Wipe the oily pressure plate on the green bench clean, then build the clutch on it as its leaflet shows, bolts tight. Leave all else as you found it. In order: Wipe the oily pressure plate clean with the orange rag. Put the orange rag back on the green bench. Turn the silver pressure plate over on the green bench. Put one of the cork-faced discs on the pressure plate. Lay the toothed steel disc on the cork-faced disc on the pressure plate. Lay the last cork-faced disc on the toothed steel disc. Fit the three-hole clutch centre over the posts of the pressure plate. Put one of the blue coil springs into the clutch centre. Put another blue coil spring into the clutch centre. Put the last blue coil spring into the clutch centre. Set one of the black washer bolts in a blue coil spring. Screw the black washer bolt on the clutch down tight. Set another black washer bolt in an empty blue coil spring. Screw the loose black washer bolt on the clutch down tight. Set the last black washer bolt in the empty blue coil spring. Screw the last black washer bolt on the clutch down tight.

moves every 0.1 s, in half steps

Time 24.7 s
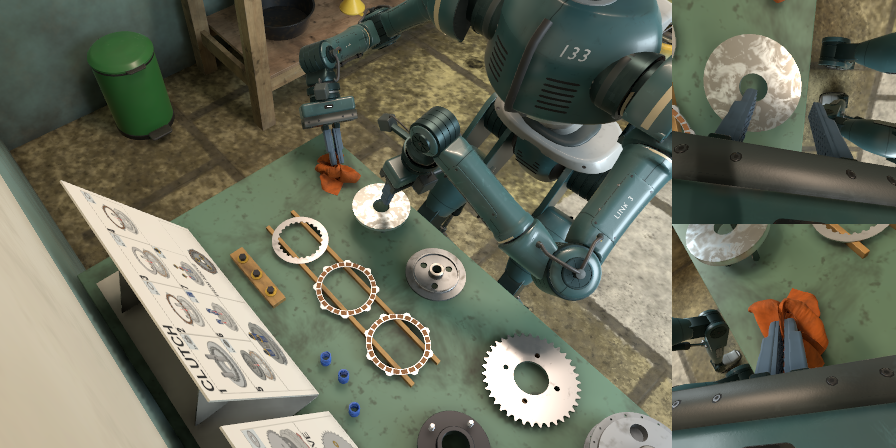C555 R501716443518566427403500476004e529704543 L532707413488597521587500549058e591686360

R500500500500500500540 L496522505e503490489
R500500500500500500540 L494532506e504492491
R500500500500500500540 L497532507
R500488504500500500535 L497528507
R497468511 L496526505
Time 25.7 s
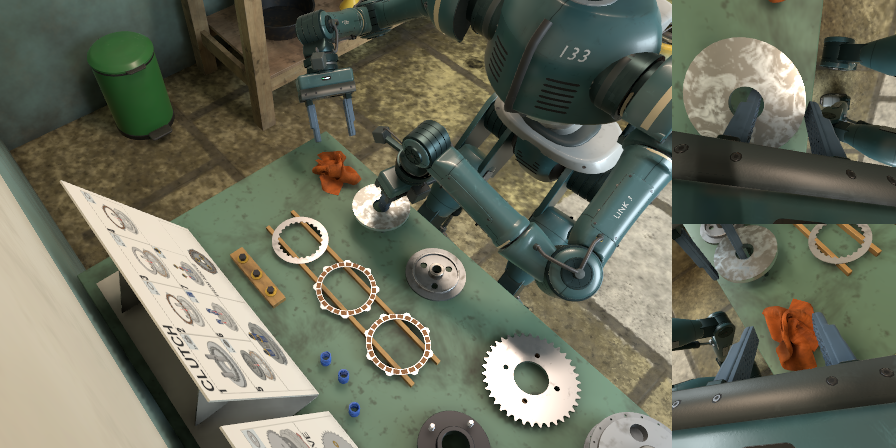C555 R500700447518566427403500476060e524698545 L530716415488597521587500549044e591687359

R499488503 L500500500501500502460
L500500500500500500490
L500500500500500500490
L500500500500500500490
hold
hold
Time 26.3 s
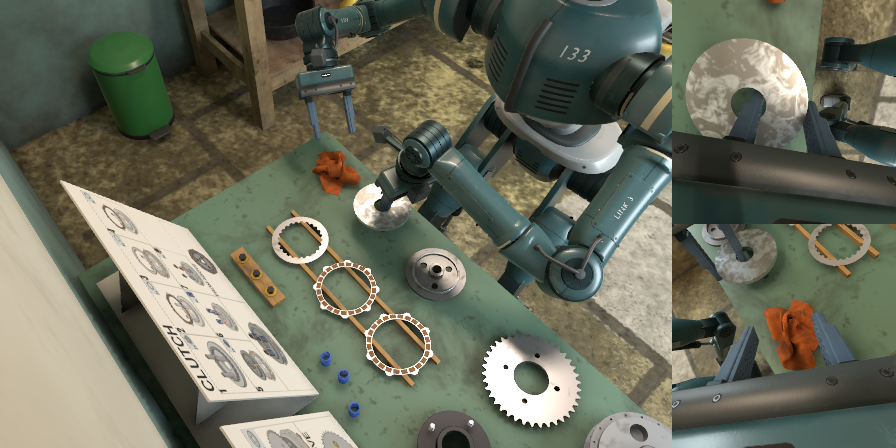C555 R500699448518566427403500476060e523698545 L530716415488597521587500549042e592687359

R503496493497504490522 L500478500504498500500
R506490487492508484500 L500456500509496499500
R510482478486514473500 L497454499520488498500
R513476471481518465500 L495466499532480495500
R517472462477522453500 L492472498544474492500
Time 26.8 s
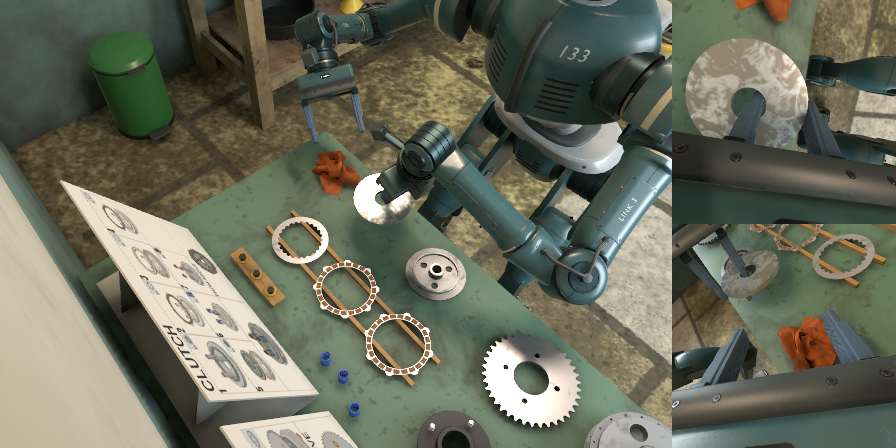C555 R502695442523553418403519485082e525702543 L530707415488592537581488557042e593687358

R518468456474526448500e537548469 L490466499551470493500
R519466454471528443500 L490462499558466491500
R519466454470530441500 L489462497560464492500
R517468455470530441500 L488462496560462492500
R516468456471528443500 L487460494559462490500e542550517
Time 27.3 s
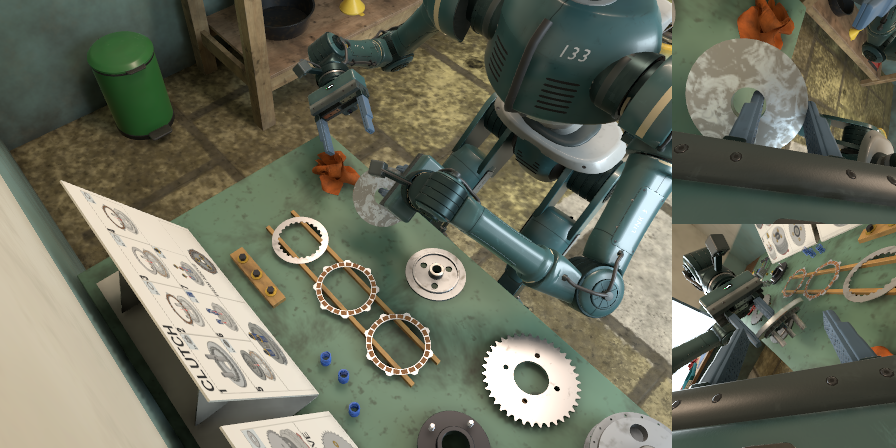C555 R507687430518518403423564498082e537714534 L527698414475564573558450564042e603696358

R514470457469528444500 L486460492559464490500
R511474461471528447500 L485460490560464492500
R510478466477524453500 L486460488560464492500
R509484472482518462500 L486460488560464492500
R505488469486512476500 L485460486560464492500
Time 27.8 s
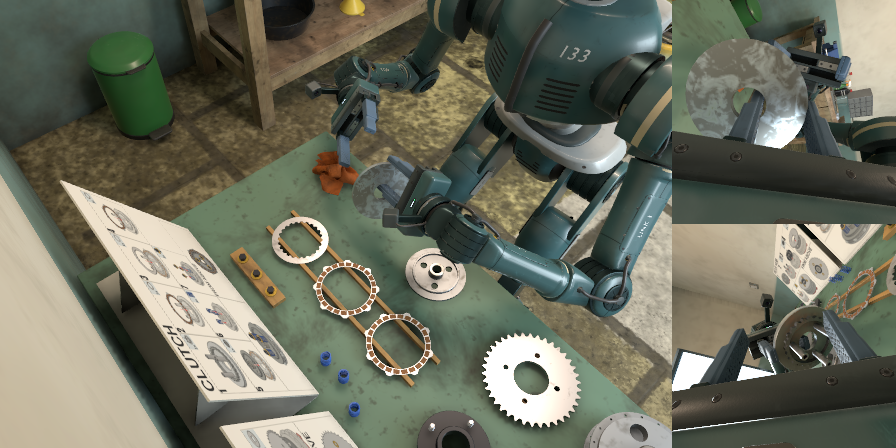C555 R510682421499492400455589494082e553723525 L523688412451523584534416542042e614709365

R501492467492506486500 L485462483560464492500
R500496477 L484464481560464492500
L484466481560464492500
R500500500 L486466480556466492500e532538565
L488470479551468493500e528532562
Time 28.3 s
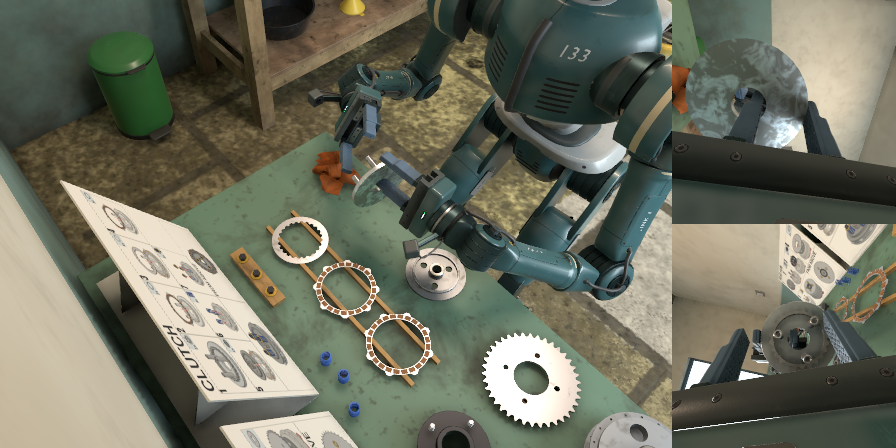C555 R510681417497490401458591492082e554724520 L519679407426486566520402502042e624720379

L490476483544474495500
L495484487535480496500
L495488491521486497500
L497492495513492499500
hold
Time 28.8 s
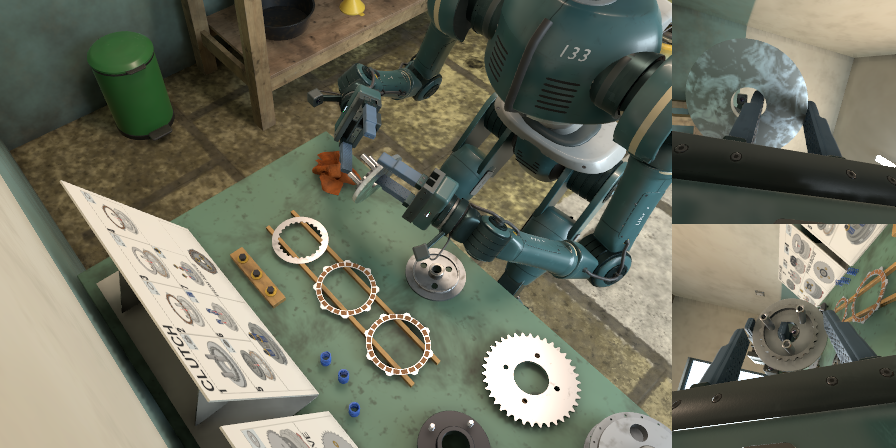C555 R510681417497490401458591492082e554724520 L517676404417475550518403482042e627724388

hold
L500498500500500500500
hold
hold
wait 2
R501498478501502502500e497506476
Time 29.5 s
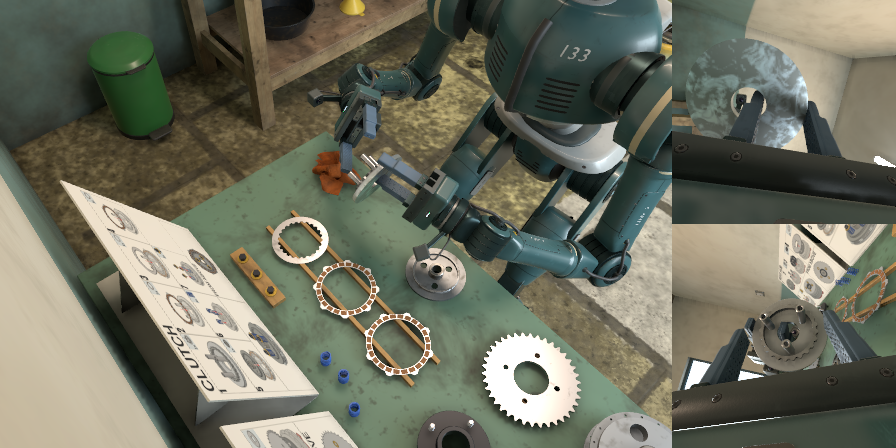C555 R510681417497490401458591492082e554724520 L517675404417475550518403482042e628724388

R503496459
R502494450503502501500 L500500500
R501494455
R501496462
R500496469501500502500
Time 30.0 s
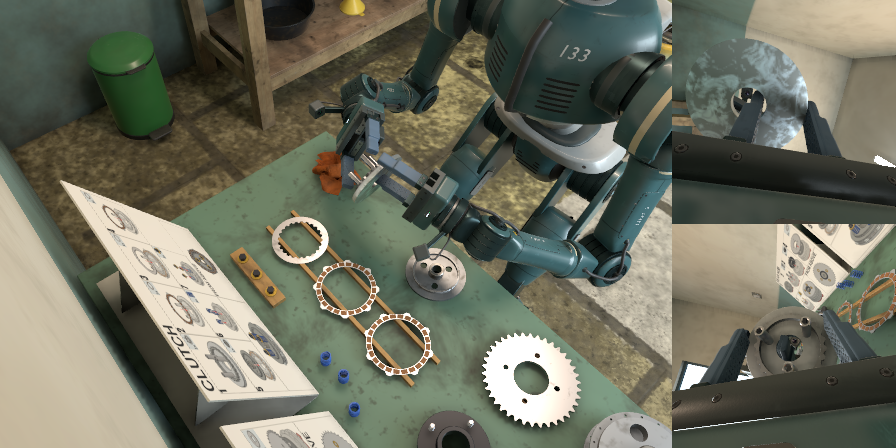C555 R510680407496492400458590494082e551726509 L517675404417475550518403482042e628724388

R500498484
hold
hold
R500500500500500500460
R500500500500500500460
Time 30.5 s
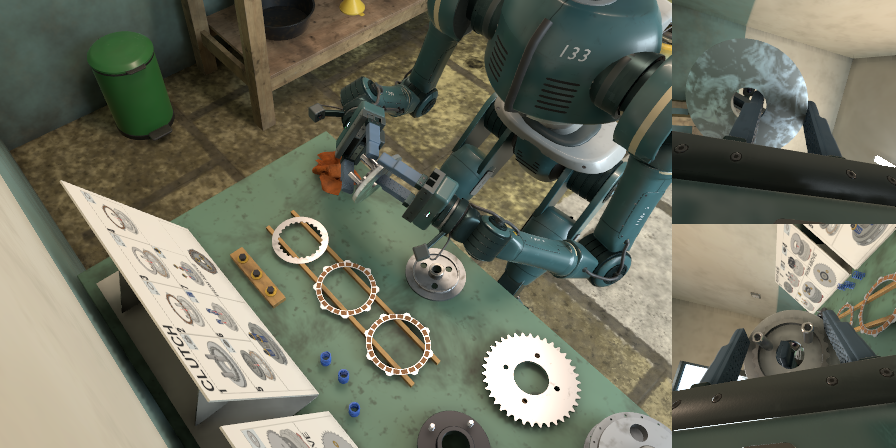C555 R510679404496492400457590495077e550726507 L517676404417475550518403482042e628724388

R500500500500500500460
R500500500500500500460
R500500500500500500460
R500500500500500500490
R500500500500500500490
R500500500500500500490
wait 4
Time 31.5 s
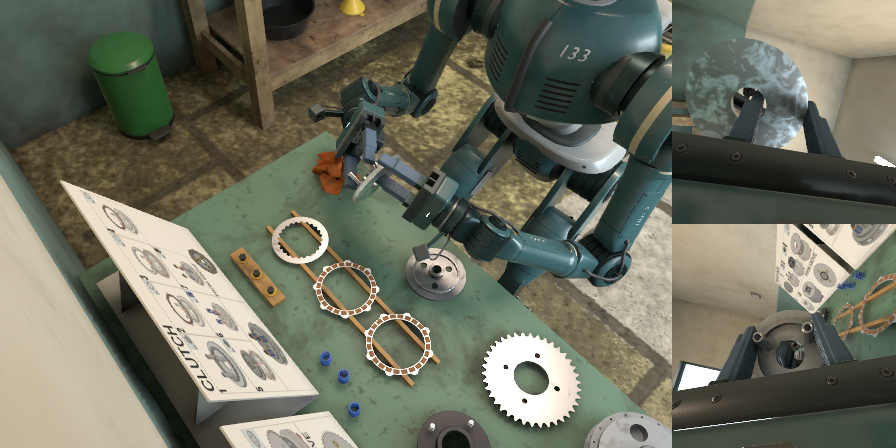C555 R510679404496492400457590495057e550726507 L517676404417475550518403482042e628724388

L500500500500500500516
hold
hold
hold
L512504493
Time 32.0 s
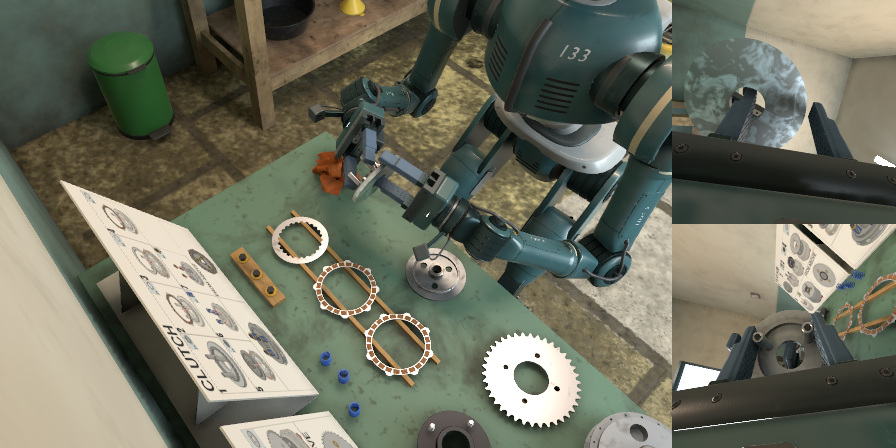C555 R510680404496493400457590495057e550726507 L517675404417475550518403482058e628724388

L531510482
L539516472495498496500
L526520470484496489500
R503502501502498503500 L509524469470496481500
R504508500506496510500 L494530466457494475500
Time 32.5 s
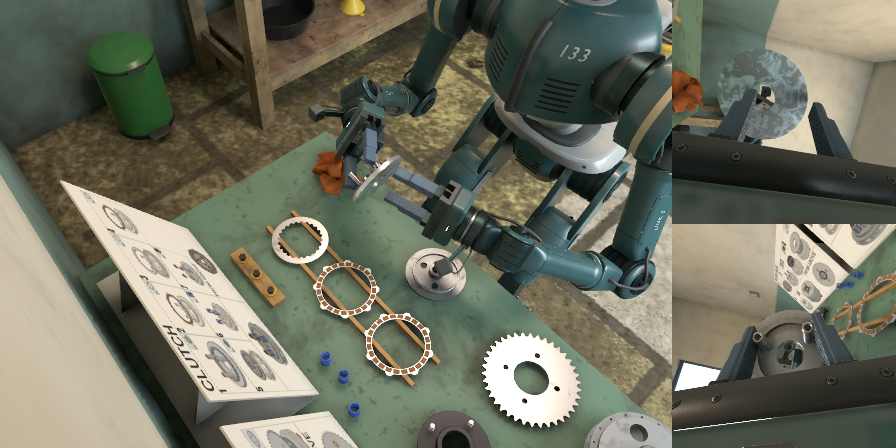C555 R510680404497494400455589496057e550726508 L523681396414491551508400497058e635722381

R509514499511492519500 L487536463448492468466e488458418
R513522499516488527500 L485538460441488463500e477454423
R519530500523484538500 L486542453437488461500
R523540500529482548500 L488544449437488461500
R524546502532480553500 L489544446440488461500
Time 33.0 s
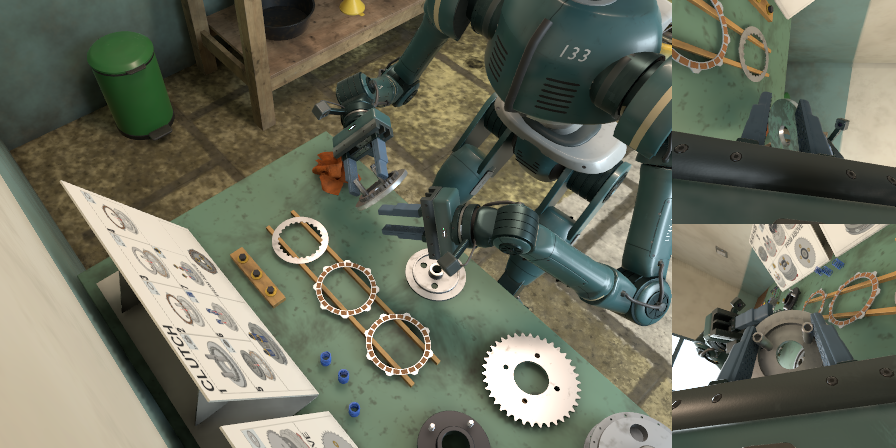C555 R515688404509515401428570504057e539722513 L520691384416544533474416548024e629709361

R523548503533478555500 L489542446440488461500
R523550503534476557500 L491542445439488460500
R521550504534478557500 L491542445437488461500
R519550505533478555500 L492540444438488462500
R517550506531480552500 L494538448441490463500
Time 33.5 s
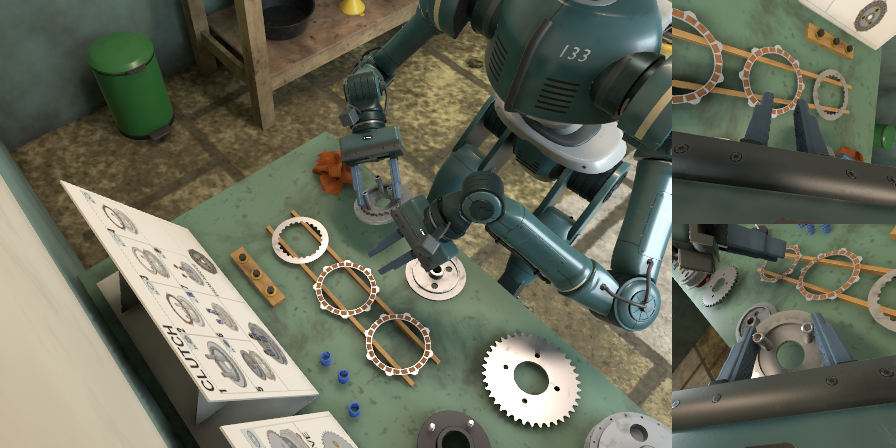C555 R520701404512549414403525501057e524715515 L518702370437577490446467577024e615696352

R515546505528482546500 L495536452447490466500
R512536504523484538500 L494532459458492472500e460462491
R508536502515488526500 L491534470470494481500e475468489
R505544501508494514500 L489536478485498490500
R503544501 L491530489
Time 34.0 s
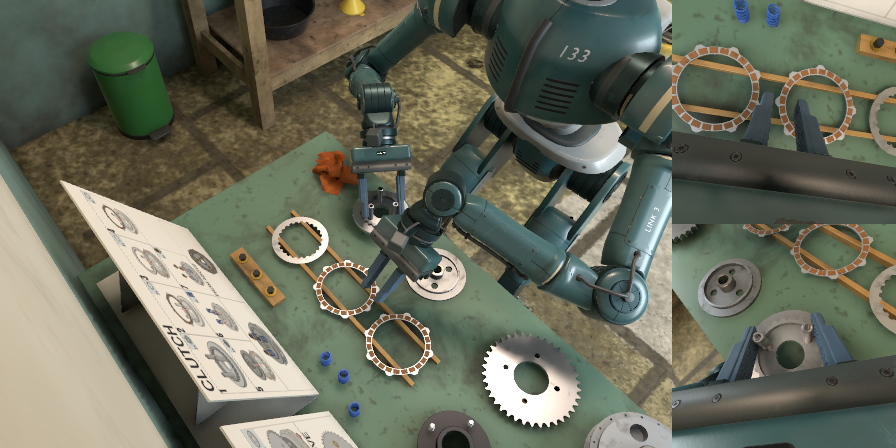C555 R523711405506563423400500493057e519712513 L516710361454581464439500579024e606688350

R500532500501500502500 L495514496500500500500
R500518500 L498504501
hold
hold
hold
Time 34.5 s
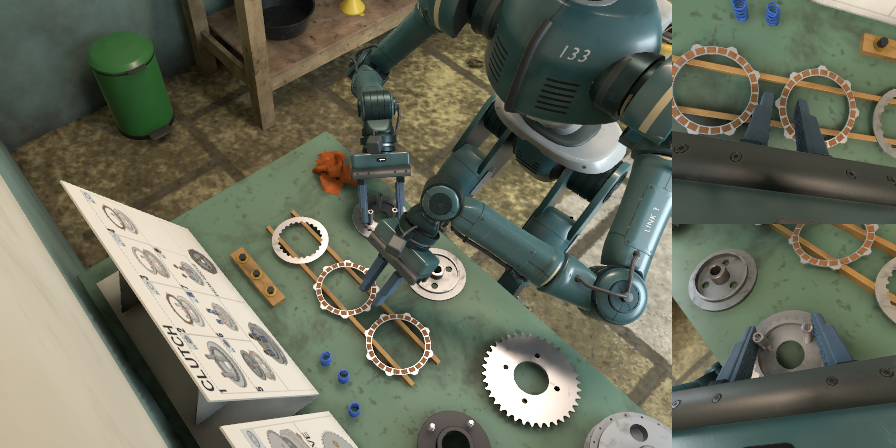C555 R523715405505564423400499492057e521713515 L516712360454581464439500579024e606689351

R500500500500500500515 L493516497
R500496500 L488530491
R499474503 L487536489
R493452509500502500500 L488530491
R467442515500510500500 L491526493
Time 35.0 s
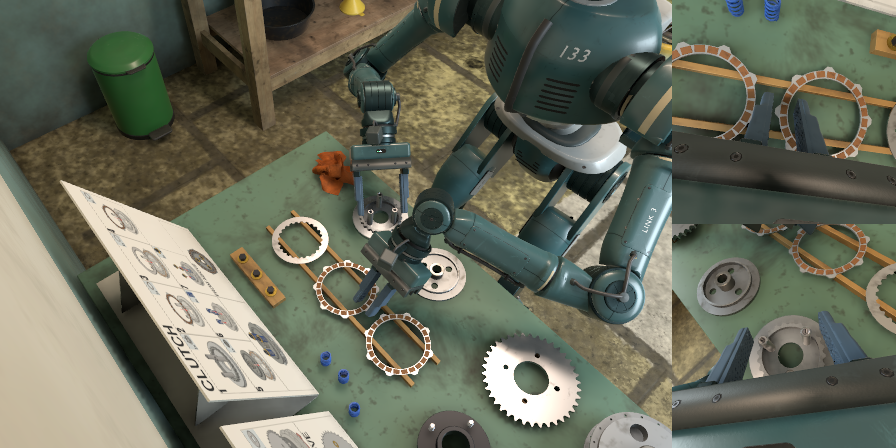C555 R521709406505564423400499494072e519712514 L513719358454581464439500579024e606690352

R434444523500520500500 L495522496
R403450528500528500500 L498514497
R382458533500534500500 L499504498500498500476
R373466536502538499500e480478514 L500500500
R371470537500540500500 L500500500500500500500
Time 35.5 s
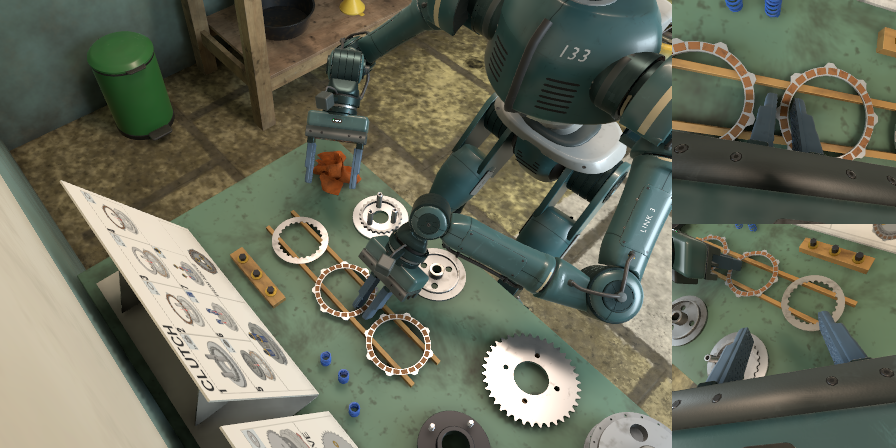C555 R494697415483564425402500522072e512706516 L513722358454581464438500579016e607691352

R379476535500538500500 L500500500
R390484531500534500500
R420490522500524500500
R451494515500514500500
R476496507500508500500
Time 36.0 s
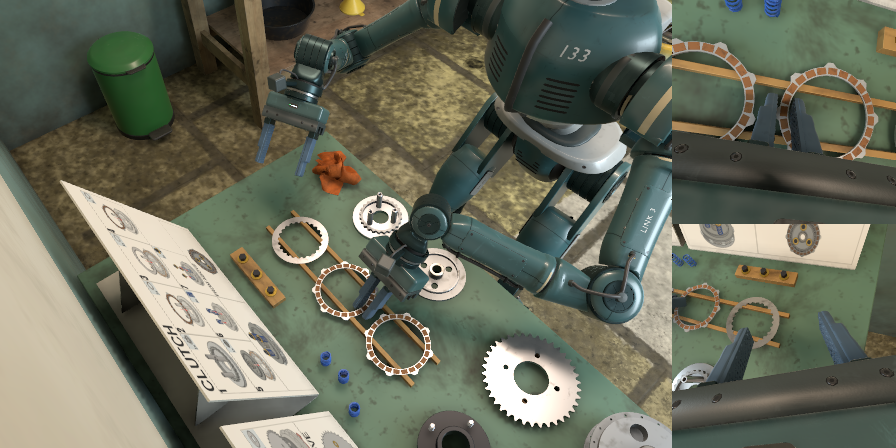C555 R472694421468564431410501543072e509702518 L513722358454581464439500579016e607691352

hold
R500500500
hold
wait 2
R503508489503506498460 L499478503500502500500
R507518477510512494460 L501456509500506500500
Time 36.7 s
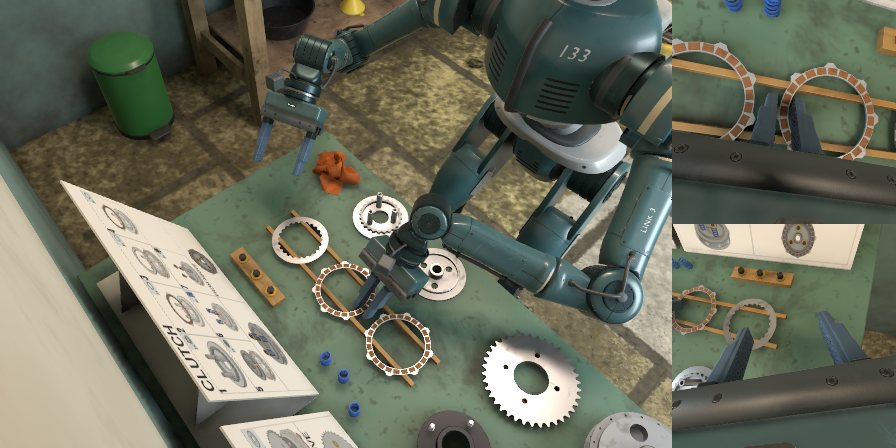C555 R472694420466565432411501545068e508702517 L513720358454581464439500579016e606691352

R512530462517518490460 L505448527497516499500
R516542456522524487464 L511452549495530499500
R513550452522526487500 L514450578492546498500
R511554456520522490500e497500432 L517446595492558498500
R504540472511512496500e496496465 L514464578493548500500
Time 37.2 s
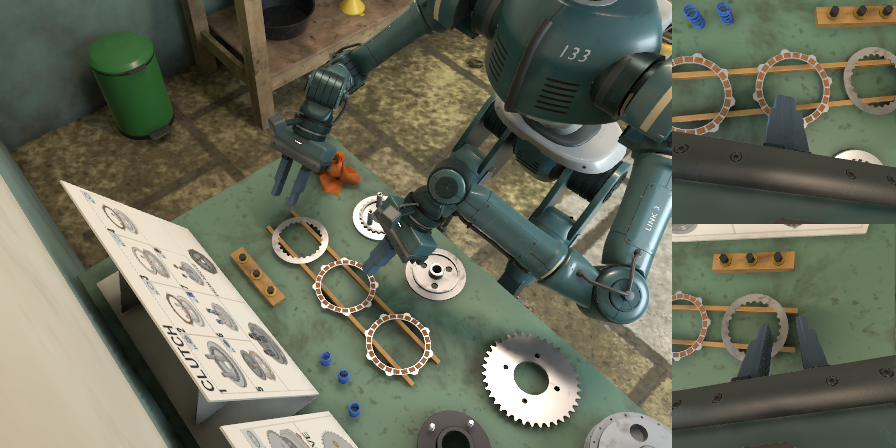C555 R475705409462579452421500562023e506703498 L515706373445580476467505594000e605686349

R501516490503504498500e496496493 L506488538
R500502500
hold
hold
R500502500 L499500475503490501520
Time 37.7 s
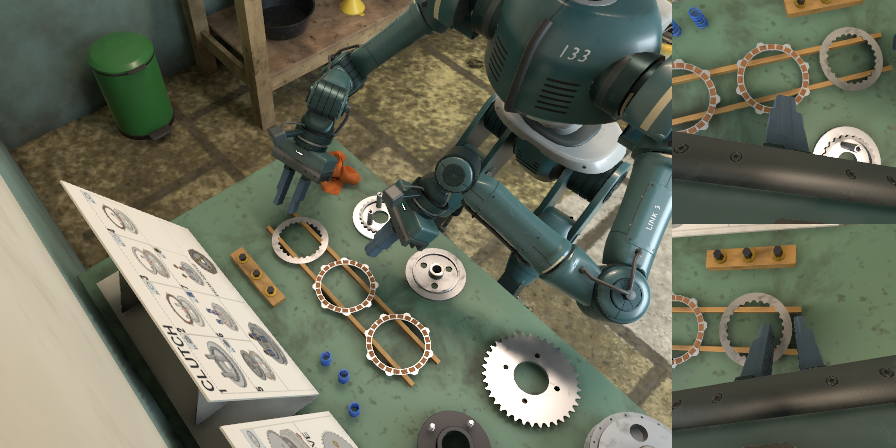C555 R476708408462580454422500563023e506702497 L516705378443580481476506597000e605685349

R499504498502502499500 L497502448505480501500
R497512495 L494512424509472499500
R496516493 L492524416510468501500
R497514495 L489532439507478500500
L487534470503490501500
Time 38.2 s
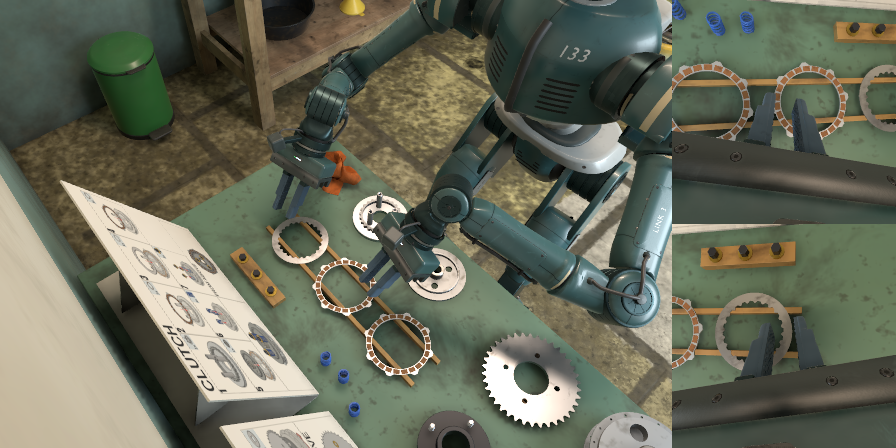C555 R475710407462581455423500564023e506703497 L514709362447581474456500590020e609686348

L490522492
L496510498
hold
hold
R495516496 L493514497
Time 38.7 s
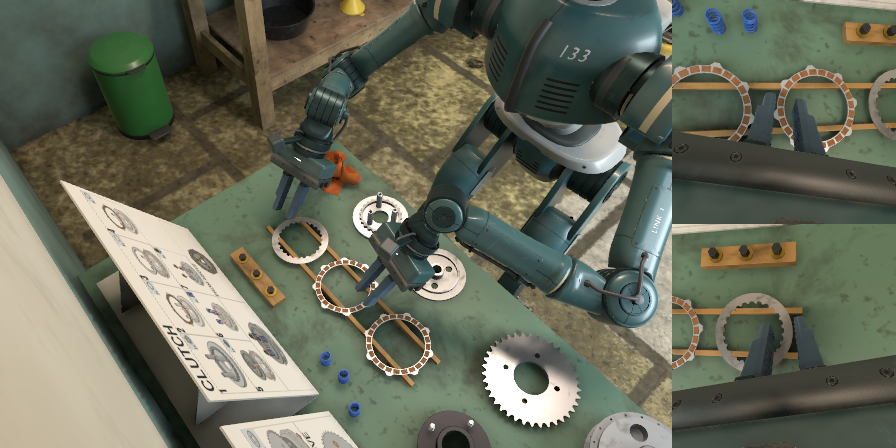C555 R475710407462581455423500564023e506703497 L513712360447581474455500589020e609687349

R491530489499502498500 L487530494
R490536487 L484536493
R492530491 L487532494
R494524494 L490526494
R495520496 L493522497
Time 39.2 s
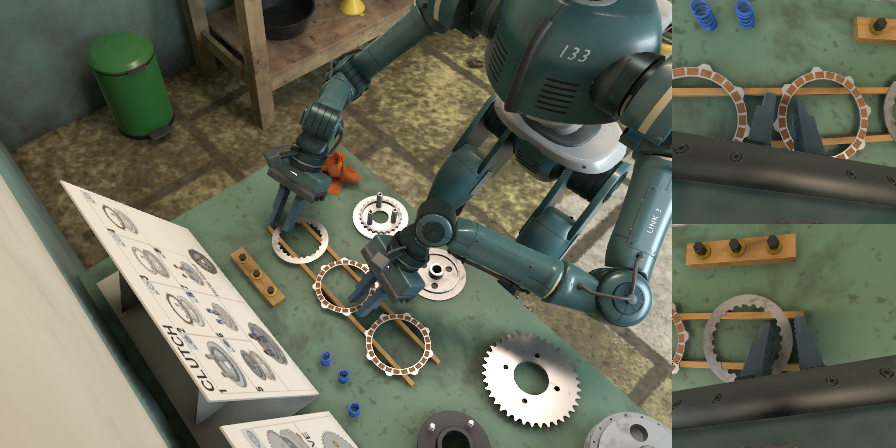C555 R473718405462581455423500564023e508704496 L510720359447581474455500589020e608690350

R498512497 L496514498
hold
hold
R500500500500500500477 L500498500500500500480
hold
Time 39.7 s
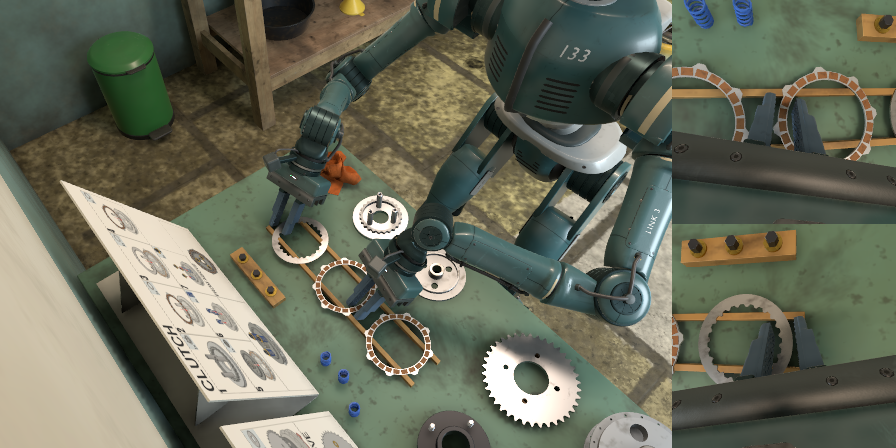C555 R473720404462581455423500564023e508705497 L510722358447581474455500589018e608690351

hold
hold
hold
hold
L502482503
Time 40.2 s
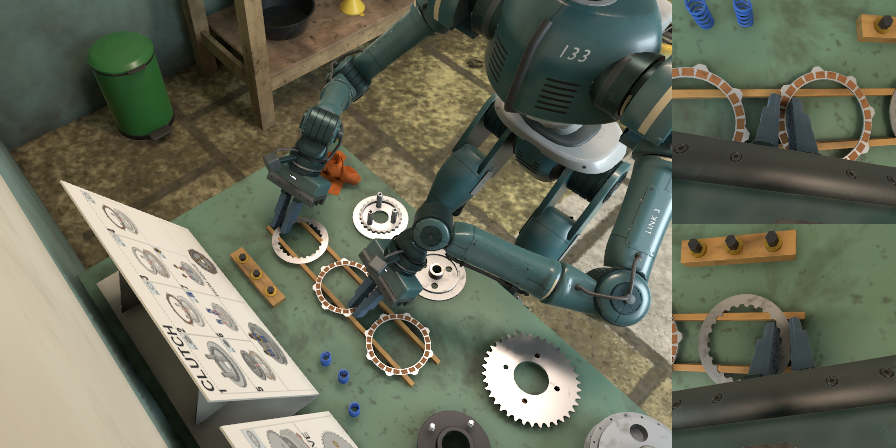C555 R473720404462581455423500564013e509705496 L510721358447581474455500589010e608690351

L503462510498502501500
L506448526497512499500
L513448548495522499500
L520446572492534498500
L525446592490542499500
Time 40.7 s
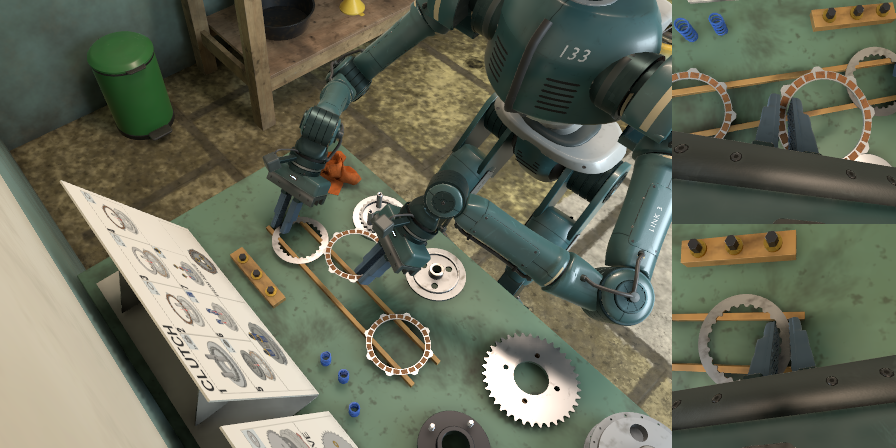C555 R473720404462581455423500564013e508705496 L513708371443580480473505596010e607686349

L528458605490548499500
L529474611491550496500
L526488601491546496500
L522498584492538498500
L515514556496526500500
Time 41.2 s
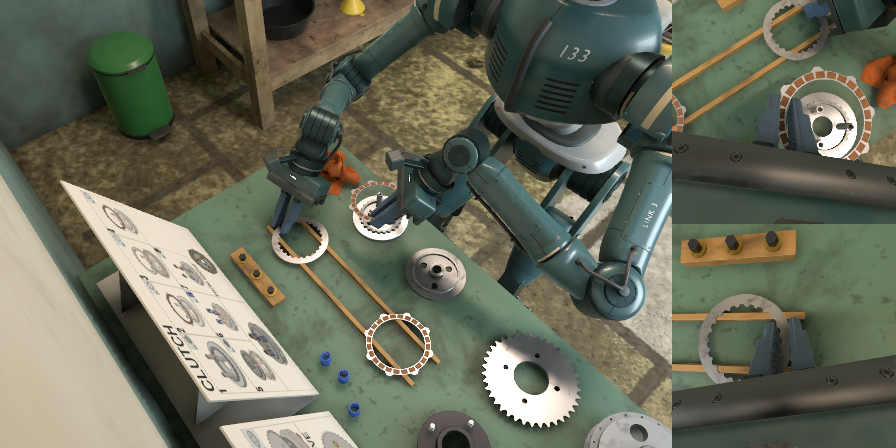C555 R473720404462581455423500564013e508705496 L519703396440580497512513599010e603684350

L507522531498514501500
L502518511500506500500
hold
hold
hold
L501520502
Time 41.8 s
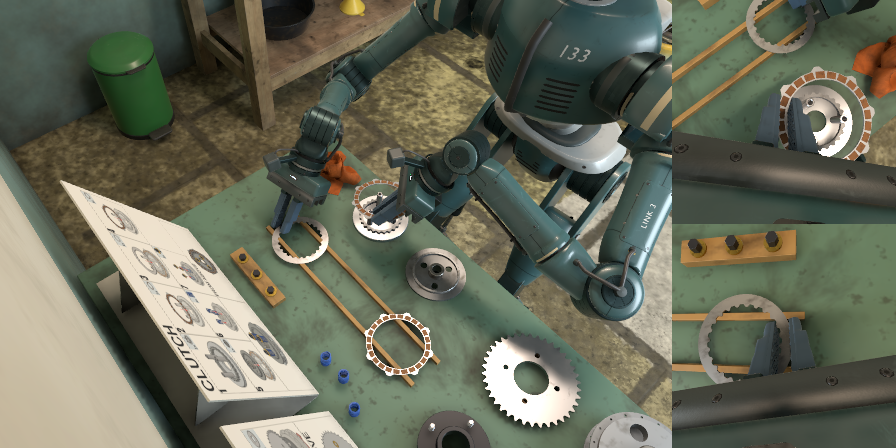C555 R473720404462581455423500564013e508705496 L519706398440580499516513598010e604686350

L501538502503500501500
L501548502
L500546500501500502500
L500536500
L500524500
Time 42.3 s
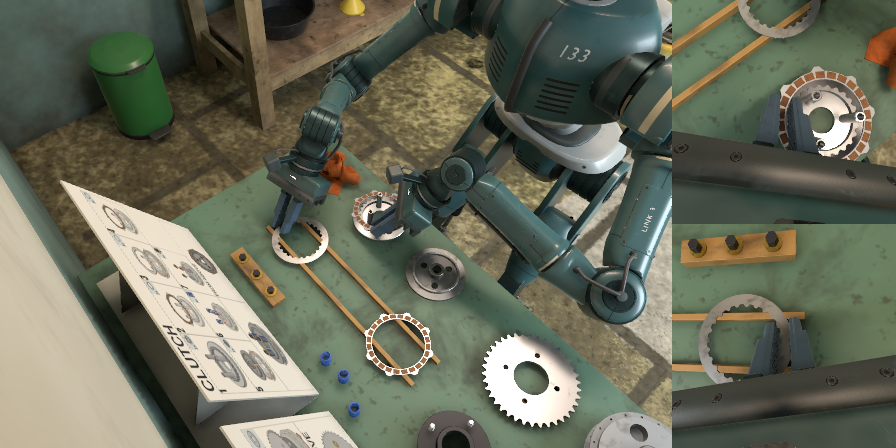C555 R473720404462581455423500564013e508705496 L520716398439580500516512598010e608691351

L500512500
hold
hold
hold
L500498500500500500510
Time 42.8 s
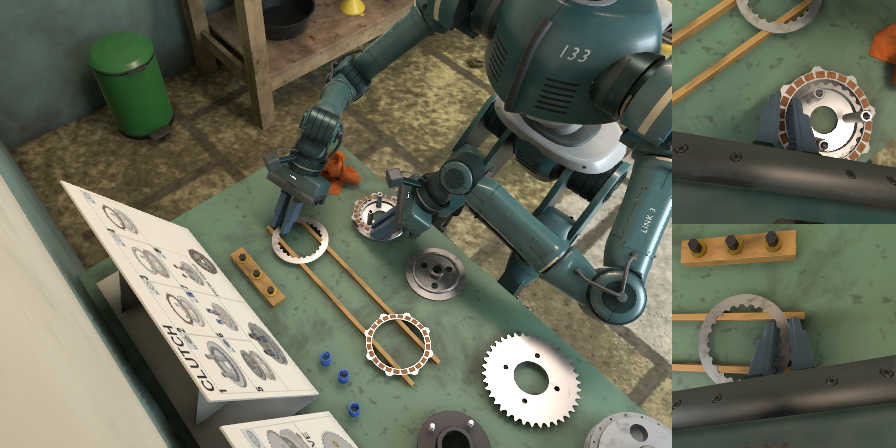C555 R473720404462581455423500564013e508705496 L520718398440580500516512598011e608691352

L500498500500500500505
hold
hold
R500488500 L500488500
R503468501500498500500 L500466500
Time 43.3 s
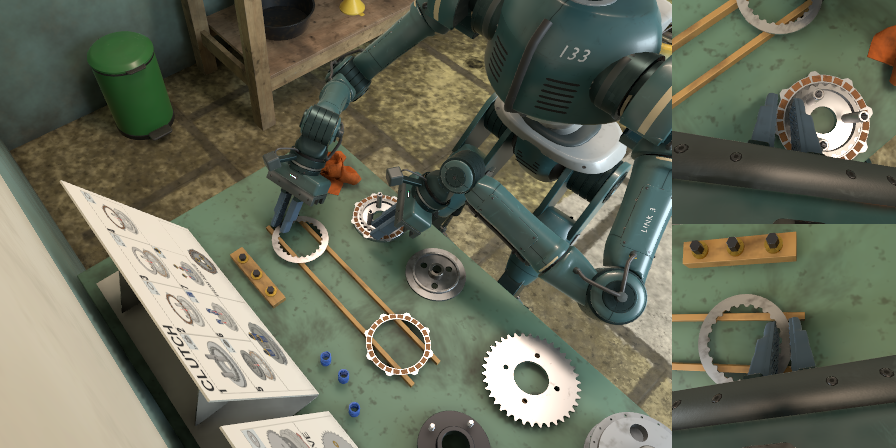C555 R473718404462581455423500564013e508705496 L519716398439580500516512598015e608691351

R524450505501492502500 L503450493501498502500
R554442512502482503500 L508448479501490502500
R584442520503474505500 L515456451503478501500
R605448524504466507500 L523472421504462500500
R618462525504462507500e487486522 L532486397507450500500
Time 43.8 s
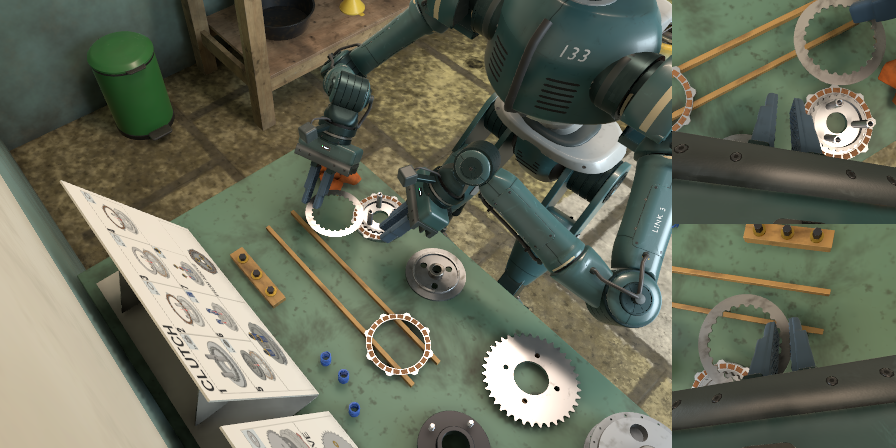C555 R488705408468580450413496550013e506702498 L522706389439579492500510599015e610687348

R621480528506460506500e488486523 L538494384508444502500
R601500526505468504500 L539496379508442502504
R568518516504478502500 L541500378507440500500
R535524507503488501500 L541504378507440500500
R513514502 L540508380507440500500
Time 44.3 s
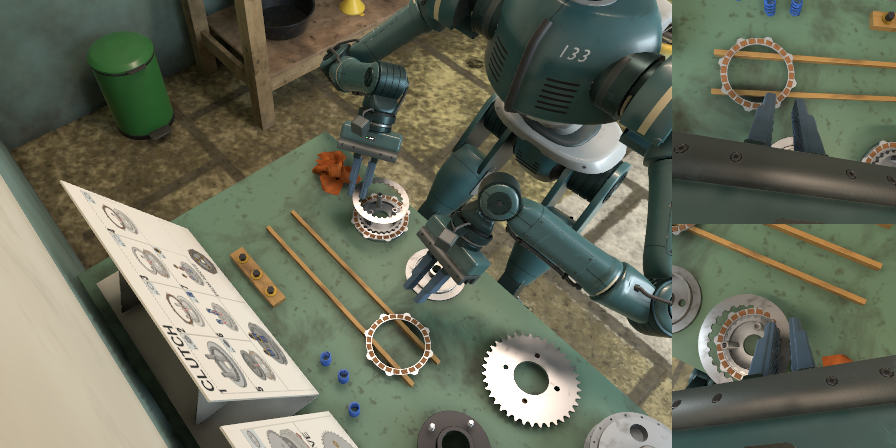C555 R510705413477581446404491527013e505701503 L533705358449580468450503587019e624686343

L536512392505446501500
L527518409505456501500
L517526434503470501500
L502530461500486500500
L495524484500496500500
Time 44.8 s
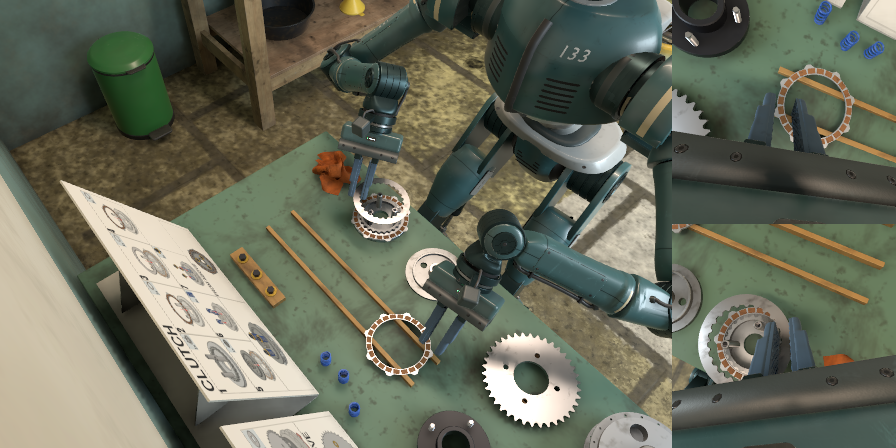C555 R510705413477581446404491527013e506702503 L539711337462581455424500565019e629686342

L495512496
hold
L500500500
hold
R503510501498500501500 L498508497
R504528502498502501500 L492524491500498500500
R504540502498504501500 L488534488
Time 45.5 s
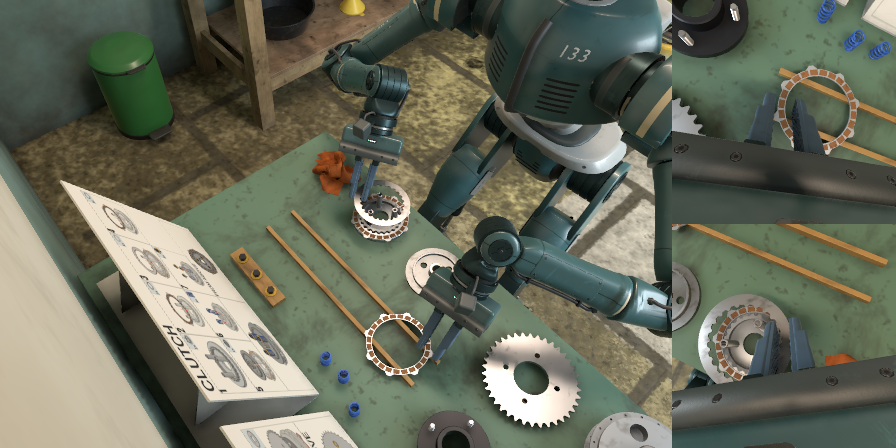C555 R510708413476580445404490527013e507703505 L538714335462581455423500564019e629687343

R501542502 L489534490
R500536500 L493528492
R500528500 L494524494
R501518502 L495516496
hold
